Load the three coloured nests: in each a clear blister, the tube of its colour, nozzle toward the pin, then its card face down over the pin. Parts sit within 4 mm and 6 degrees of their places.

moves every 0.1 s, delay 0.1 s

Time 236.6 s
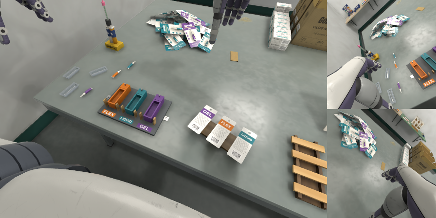C553 R538552359500600500541500591096t515488623i521606624m504606625r487607622l472604602e590513281 L418544346500600500459500409096t515512623i521394624m504394625r487393622l472396602e369555283

hold
R500498500 L500498500
R500491500e500491500 L500491500e500491500
R500482500e500482500 L500483500e500482500
R500475500e500476500 L500475500e500476501
R500472499e499475500 L500471499e501475503
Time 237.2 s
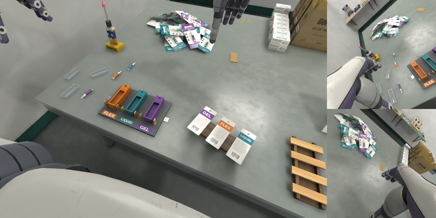C553 R538551359500600500541500591096t515488623i521606624m504606625r487607622l472604602e590513280 L418543346500600500459500409096t515512623i521394624m504394625r487393622l472396602e369555284

R500472500e499475500 L500472500e501474503
R500475500e499475500 L500476500e500476500
R500478500e500477500 L500478500e500477499
R500478500e500477500 L500478500e500477499
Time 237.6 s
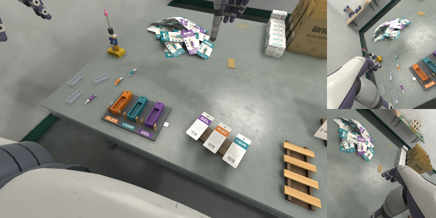C553 R538550359500600500541500591096t515488623i521606624m504606625r487607622l472604602e590512280 L418542346500600500459500409096t515512623i521394624m504394625r487393622l472396602e370554285

R500480500e501479500 L500480500e500478498
R500487500e501482501 L500486500e499483496
R500495500
hold
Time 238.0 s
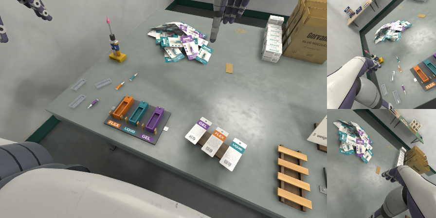C553 R538551359500600500541500591096t515488623i521606624m504606625r487607622l472604602e590513281 L418543346500600500459500409096t515512623i521394624m504394625r487393622l472396602e369555284

hold
hold
hold
hold
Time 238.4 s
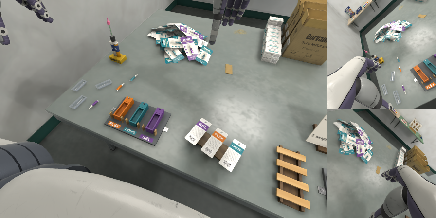C553 R538552359500600500541500591096t515488623i521606624m504606625r487607622l472604602e590513281 L418544346500600500459500409096t515512623i521394624m504394625r487393622l472396602e369555283

B500502495
B500508483
B500516468
B500523453
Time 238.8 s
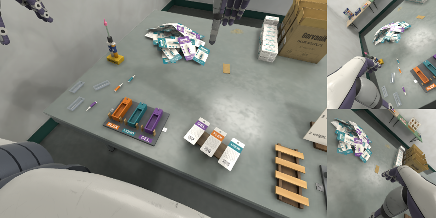C553 R538552360500600500541500591096t515488623i521606624m504606625r487607622l472604602e590513282 L418544346500600500459500409096t515512623i521394624m504394625r487393622l472396602e369555282

B499529441
B497533432
B496536427
B494536425
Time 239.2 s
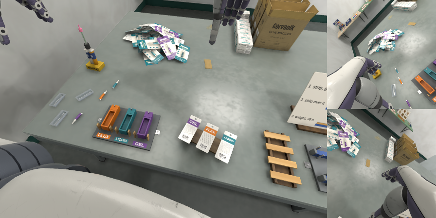C553 R538552359500600500541500591096t515488623i521606624m504606625r487607622l472604602e590513283 L418544346500600500459500409096t515512623i521394624m504394625r487393622l472396602e369555279

B492535427
B491531433
B490527441
B491521452
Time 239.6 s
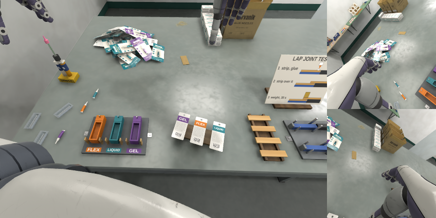C553 R538552359500600500541500591096t515488623i521606624m504606625r487607622l472604602e591513282 L418544346500600500459500409096t515512623i521394624m504394625r487393622l472396602e370555281

B494515466
B497507482
hold
hold
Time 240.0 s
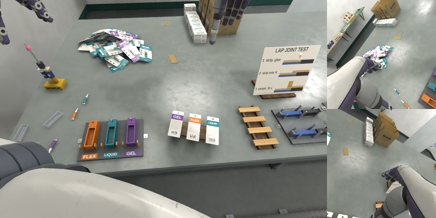C553 R538552359500600500541500591096t515488623i521606624m504606625r487607622l472604602e590513281 L418544346500600500459500409096t515512623i521394624m504394625r487393622l472396602e370555283

hold
hold
hold
hold
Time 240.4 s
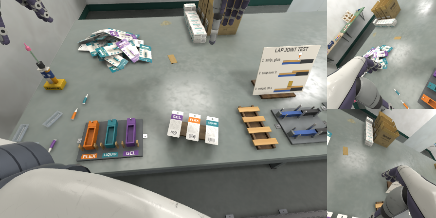C553 R538552359500600500541500591096t515488623i521606624m504606625r487607622l472604602e590513281 L418544346500600500459500409096t515512623i521394624m504394625r487393622l472396602e369555284

Lr500502500
Li501500500m501500500r500520501l501508504
Li502500500m502500500r501552487l503537506
Lr502563458l507561486
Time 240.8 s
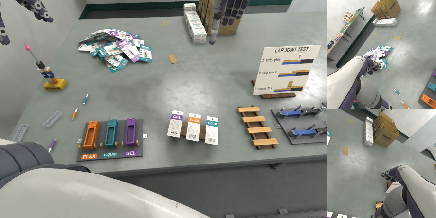C553 R538552359500600500541500591096t515488623i521606624m504606625r487607622l472604602e590513281 L418544346500600500459500409096t515512623i522395624m504394625r487406623l472400605e369555283

Li502500500r502543447l506554461
Lr502515460l505528455
Lr501501486l501504473
Lr500500498l500500491
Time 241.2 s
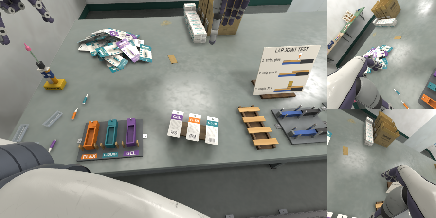C553 R538552359500600500541500591096t515488623i521606624m504606625r487607622l472604602e590513281 L418544346500600500459500409096t515512623i524395624m506394625r490460570l479462568e369555283

L499501499t500495501i500507501m500506500r500500497l500499495
L494507497500497500500t500488501i500515501m500512500l500500496
L488514493501493499500t500488501i500514501m500512500e498517486
L479524487502489497500t500487500i500511500m500512500e497532473
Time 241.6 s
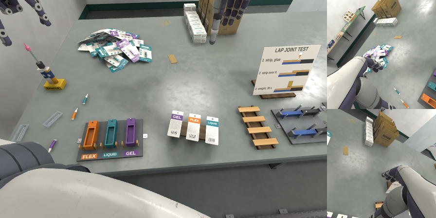C553 R538552359500600500541500591096t515488623i521606624m504606625r487607622l472604602e590513281 L417545345500600500462500408085t515504624i524406626m506402625r490460567l479461560e369556282

L471532482504486496500t500488500i500511500m500512500e498540459
L465539479505484495500t500487500i500511500m500512500
L464539479506483495500t500498500i500499500m500501500
L465539482507482494500t500489499i499503499m500504499r500499498l500500499
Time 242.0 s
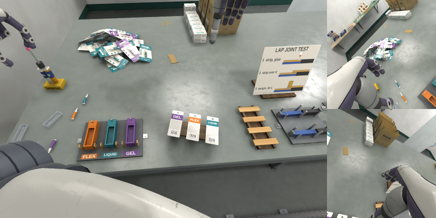C553 R538552359500600500541500591096t515488623i521606624m504606625r487607622l472604602e590513281 L406558339505600506481507402056t515489624i524419626m506417625r490460566l479461560e369570268

L466539485508482494500t500497500i500503500m500505500r500499500
L467539487508482494500t500496500i500505500m500505500
L467539489509481495500t500497500m500501500r500500501
L467539493509478496500t501483498i499508499m500506499r500500498l501500499e534537459
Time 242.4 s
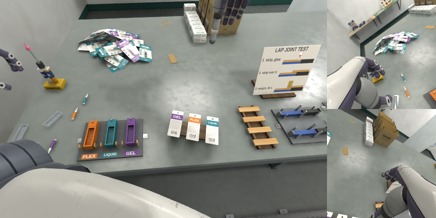C553 R538552359500600500541500591096t515488623i521606624m504606625r487607622l472604602e590513281 L392574333511598519506518402049t515485624i524421626m506420625r490459566l478461559e376589247

L467540495509476497500t500499500i500501500m500501500r500501500l501500501
L468540498507474498500t500505500i500499500
L470541499505472499500r500500501l500500501
L470542502502469500500
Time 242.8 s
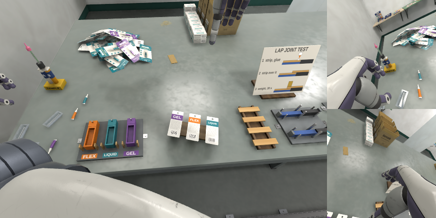C553 R538552359500600500541500591096t515488623i521606624m504606625r487607622l472604602e590513281 L379590332506594533539528412045t515482624i523423625m506422625r490460566l479461560e390603233

L470544503498466500500
L470546504494463499500
L470545505491462498500
L471544505489461497500
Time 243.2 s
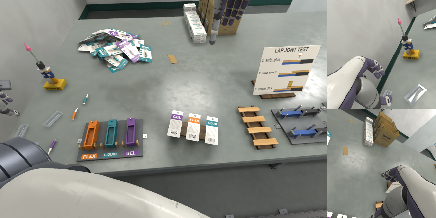C553 R538552359500600500541500591096t515488623i521606624m504606625r487607622l472604602e590513281 L367608333493595529575524439049t515485624i523422625m506421625r490460566l479461560e400613234

L472542505488461495500
L473541504488462492500
L473539504489463490500
L478532503491470491500e495499540
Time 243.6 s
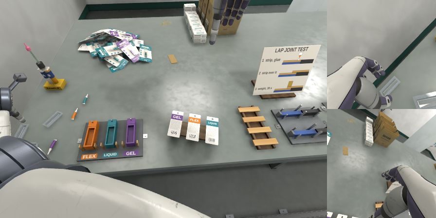C553 R538552359500600500541500591096t515488623i521606624m504606625r487607622l472604602e590513281 L356625334492599509598510482049t515485624i523422625m506421625r490460566l479461560e401617250

L483524501494478494500
L491513500497488497500
hold
L500499500
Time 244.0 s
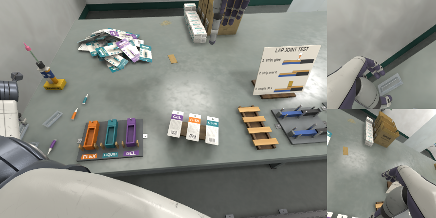C553 R538552359500600500541500591096t515488623i521606624m504606625r487607622l472604602e590513281 L350634334498600500600502508049t515485624i523422625m506421625r490460566l479461560e400617262

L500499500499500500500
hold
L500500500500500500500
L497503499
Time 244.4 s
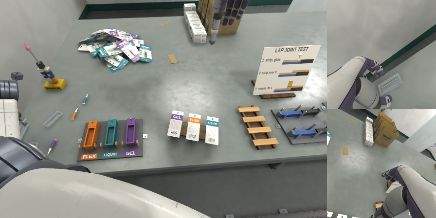C553 R538552359500600500541500591096t515488623i521606624m504606625r487607622l472604602e590513281 L350633334498600500600502508049t515485624i523422625m506421625r490460566l479461560e400617263

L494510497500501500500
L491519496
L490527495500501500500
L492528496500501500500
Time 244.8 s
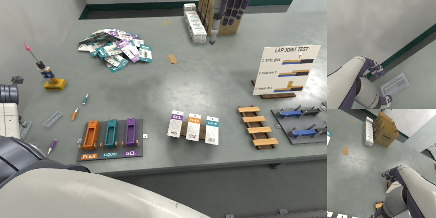C553 R538552359500600500541500591096t515488623i521606624m504606625r487607622l472604602e590513281 L348638333498600500600502507049t515485624i523422625m506421625r490460566l479461560e400617261

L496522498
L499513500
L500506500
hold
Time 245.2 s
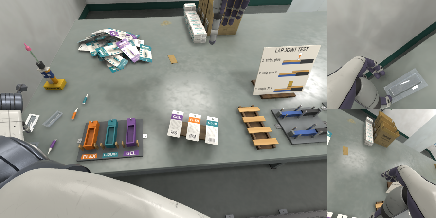C553 R538552359500600500541500591096t515488623i521606624m504606625r487607622l472604602e590513281 L346646332498600500600502507049t515486624i523422625m506421625r490460566l479461560e402619259

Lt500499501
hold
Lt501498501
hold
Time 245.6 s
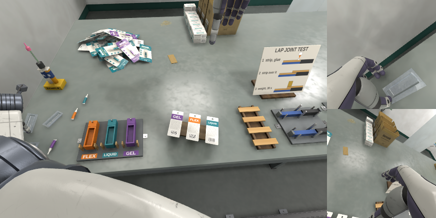C553 R538552359500600500541500591096t515488623i521606624m504606625r487607622l472604602e590513281 L346646332498600500600502507049t514486625i523422625m506421625r490460566l479461560e402619259

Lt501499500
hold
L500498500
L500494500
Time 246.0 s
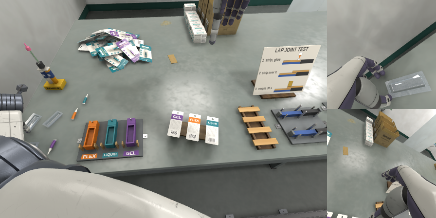C553 R538552359500600500541500591096t515488623i521606624m504606625r487607622l472604602e590513281 L346646332498600500600502507048t515484625i523422625m506421625r490460566l479461560e403619259

L502488502
L507481510500501500500e493495508
L514476519e493494515
L519477526500502500500e494495521
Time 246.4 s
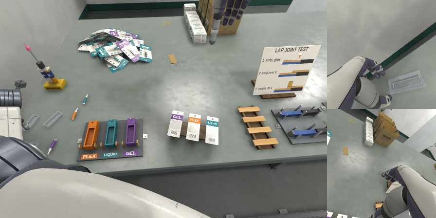C553 R538552359500600500541500591096t515488623i521606624m504606625r487607622l472604602e590513281 L348641335498600500600502506048t515484625i523422625m506421625r490460566l479461560e401618260

L521481527500502500500e498496523
L517487523500502500500e499497519
L511492515
L505496507
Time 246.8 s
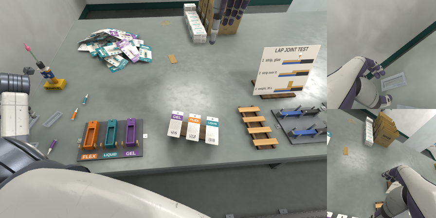C553 R538552359500600500541500591096t515488623i521606624m504606625r487607622l472604602e590513280 L355634344498600500600502504048t515484625i523422625m506421625r490460566l479461560e400616269

hold
hold
L500501500
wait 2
L498503500500503500500
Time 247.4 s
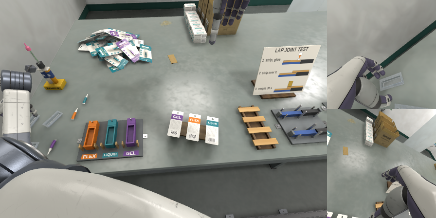C553 R538552359500600500541500591096t515488623i521606624m504606625r487607622l472604602e590513281 L356633345498600500600502503048t515484625i523422625m506421625r490460566l479461560e400616271

L495508500500507500500
L489515499500512500500
L486520499500516500500
L487522500500514500500
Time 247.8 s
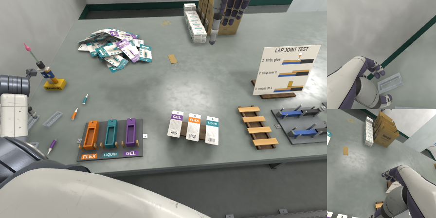C553 R538552359500600500541500591096t515488623i521606624m504606625r487607622l472604602e590513281 L353637345498600500600502492048t515484625i523422625m506421625r490460566l479461560e399616268

L492521500501509500500
L497517501501504500500
L499513500
L500507500
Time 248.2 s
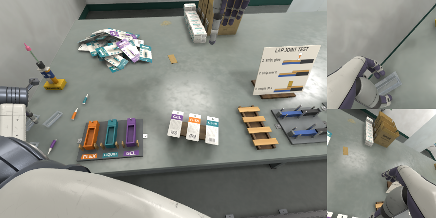C553 R538552359500600500541500591096t515488623i521606624m504606625r487607622l472604602e590513281 L350645345499600500598501480048t515484625i523422625m506421625r490460566l479461560e400617263

hold
hold
hold
Lt500495499i500505500m501505500
hold
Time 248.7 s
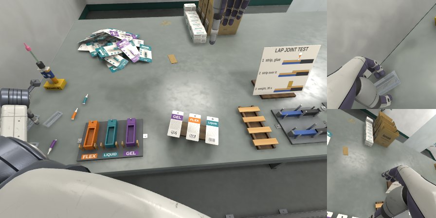C553 R538552359500600500541500591096t515488623i521606624m504606625r487607622l472604602e590513281 L350646345498600501598502480047t515484625i523422625m506421625r490460566l479461560e400617262

Lt500495500i500505500m500505500
Lt500497500i500505500m500505500
Lt500497500
Lt499500500i500501500m500501500
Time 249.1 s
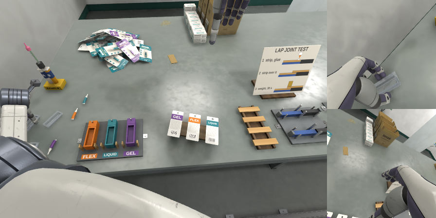C553 R538552359500600500541500591096t515488623i521606624m504606625r487607622l472604602e590513281 L350646345498600501598502481035t515479624i523429625m506428625r490460566l479461560e400617262

Lt500499500r500500499l500500499
Li500501500
Lm500501500
Lr500500499l500500499
Lt500498500
L500496500
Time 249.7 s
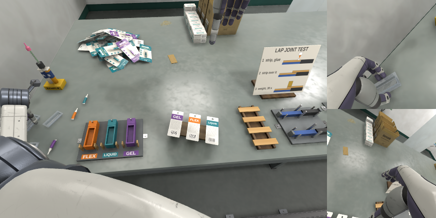C553 R538552359500600500541500591096t515488623i521606624m504606625r487607622l472604602e590513281 L350646345498600501598502481034t515479624i524430626m506429625r490460565l479461559e400617262

L500490500
L502480500500502500500i500501500m500501500e492494500
L506471499500505500500r500500502l500500501
L518468497500513500500
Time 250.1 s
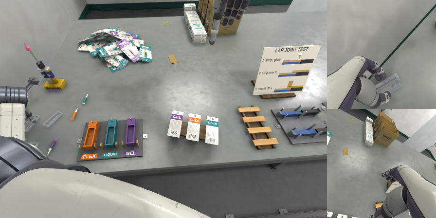C553 R538552359500600500541500591096t515488623i521606624m504606625r487607622l472604602e590513281 L351643345498600501598502480032t515477624i523430626m506429625r490460564l478461558e399616262

L531473495500522500500
L540482493500528500500
L542491492500530500500
L543495493500531499500e500497469
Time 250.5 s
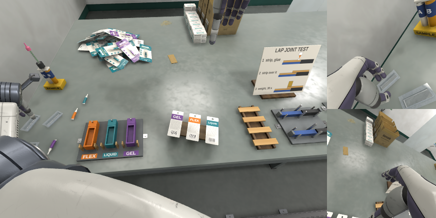C553 R538552359500600500541500591096t515488623i521606624m504606625r487607622l472604602e590513281 L361632344498600501589502455031t515477624i523431626m506430625r490460566l478461559e397615256

L543497493500531499500e498494470
L543497493500531499500
L543497493500531499500
L543496493500531500500
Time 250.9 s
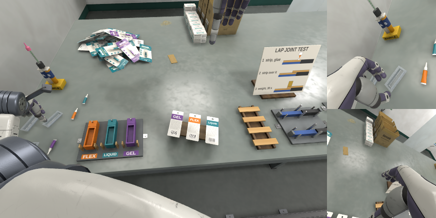C553 R538552359500600500541500591096t515488623i521606624m504606625r487607622l472604602e590513281 L378630341499600501563502422031t515477624i523431626m506430625r490460566l478461559e397613244

L542496493500531500500
L542497494500531499500
L543498494500531499500
L543499494500531499500
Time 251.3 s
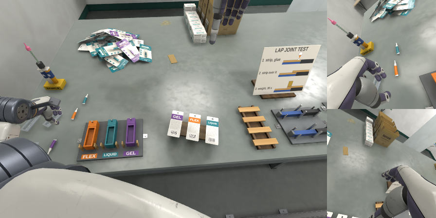C553 R538552359500600500541500591096t515488623i521606624m504606625r487607622l472604602e590513281 L395628338499600502525502403031t515477624i523431626m506430625r490460566l478461559e395610236

L543500493500531499500
L543501493500531499500
L543501493500531499500
L542501493500531499500
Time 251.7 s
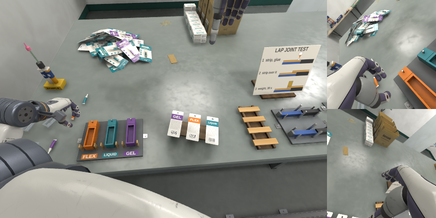C553 R538552359500600500541500591096t515488623i521606624m504606625r487607622l472604602e590513281 L413628335500600502482502402031t515477624i523431626m506430625r490460566l478461559e391605234

L543501494500531500500
L543501494500531500500
L543501494500531499500
L543502493500531499500
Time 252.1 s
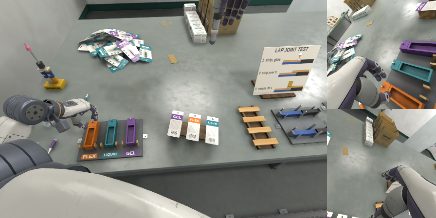C553 R538552359500600500541500591096t515488623i521606624m504606625r487607622l472604602e590513281 L430629332500600502443502418031t515477624i523431626m506430625r490460566l478461559e386601239

L543502493500531500500
L542501493500530500500
L543501494499530499500
L542501494499530499500
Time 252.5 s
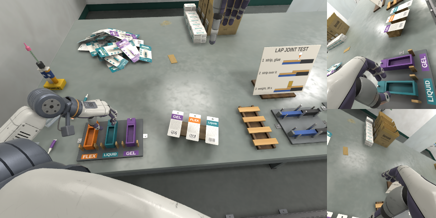C553 R538552359500600500541500591096t515488623i521606624m504606625r487607622l472604602e590513281 L447629329501600502414502449031t515477624i523431626m506430625r490460566l478461559e381597252

L541501494500529499500
L531501495500523500500
L522501497500516500500
L511500498500508500500
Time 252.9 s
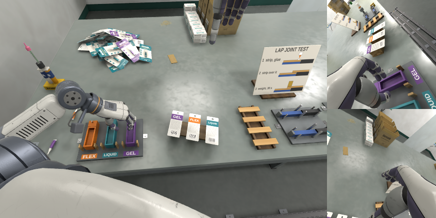C553 R538552359500600500541500591096t515488623i521606624m504606625r487607622l472604602e590513280 L462630326501600500401502485031t515477624i523431626m506430625r490460566l478461559e379593270

L504500499500503499500
L500500500
hold
hold
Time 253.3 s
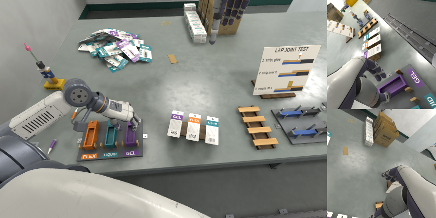C553 R538552359500600500541500591096t515488623i521606624m504606625r487607622l472604602e590513281 L465630326502600500400502493031t515477624i523431626m506430625r490460566l478461559e379593274

hold
L493500501500494500500t500506500i500493500m500494500
L484500503500488500500t500508500i500490500m500491500
L473501505500479500500i500492500
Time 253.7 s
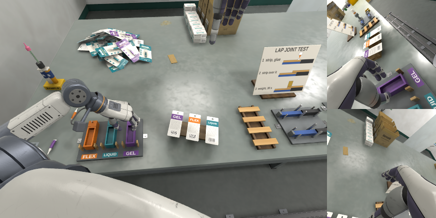C553 R538552359500600500541500591096t515488623i521606624m504606625r487607622l472604602e590513280 L463630326502600500401502488037t515479624i524427626m506427625r490460566l478461559e379593273

L464501506500473500500t500504500e503510453
L458501506500469500500
L456501507500468500500
L456502508500468501500
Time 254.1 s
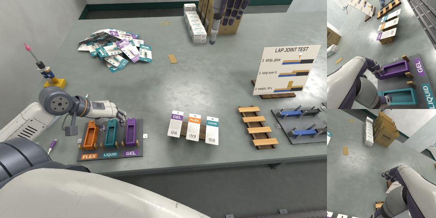C553 R538552359500600500541500591096t515488623i521606624m504606625r487607622l472604602e590513281 L449630329502600501412503453048t515485624i524422626m506421625r490460566l478461559e380596256

L456502508500468501500
L456501508500467501500
L458501507500468500500
L457501507500467500500
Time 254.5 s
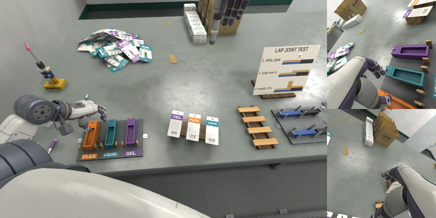C553 R538552359500600500541500591096t515488623i521606624m504606625r487607622l472604602e590513281 L432631332501600502441502419048t515485624i524422626m506421625r490460566l478461559e384600241

L457501508500468501500
L457501509500468501500
L457502509500468501500
L457502508500468500500
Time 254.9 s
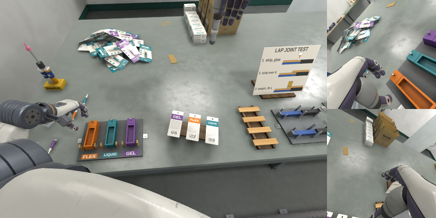C553 R538552359500600500541500591096t515488623i521606624m504606625r487607622l472604602e590513281 L414631335501600502482502402048t515485624i524422626m506421625r490460566l478461559e390604234

L457501508500468500500
L458502508500468500500
L457502508500467501500
L457503508500467501500
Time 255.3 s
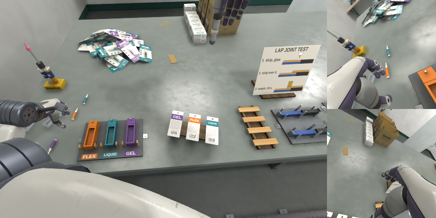C553 R538552359500600500541500591096t515488623i521606624m504606625r487607622l472604602e590513281 L397632338501600502526502403048t515485624i524422626m506421625r490460566l478461559e396610235

L457502508500467501500
L457503508499468501500
L457503509499468501500
L457503509500468501500
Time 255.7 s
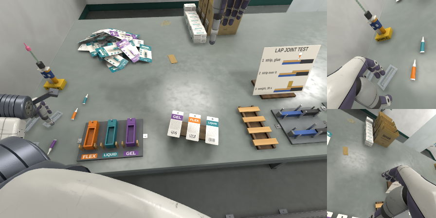C553 R538552359500600500541500591096t515488623i521606624m504606625r487607622l472604602e590513281 L380633341499600501565501424048t515485624i524422626m506421625r490460566l478461559e399615243

L456502509500468501500
L457502508500468500500
L460502509500470500500e496498535
L467502507500475501500
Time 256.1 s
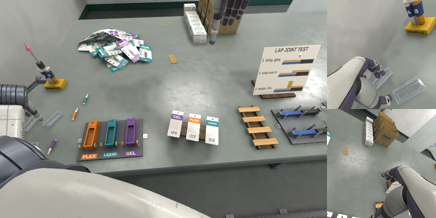C553 R538552359500600500541500591096t515488623i521606624m504606625r487607622l472604602e590513281 L362634344499600501592501460048t515485624i524422626m506421625r490460566l478461559e400617256

L476501505499482501500
L488500503
L496500501500497500500
hold
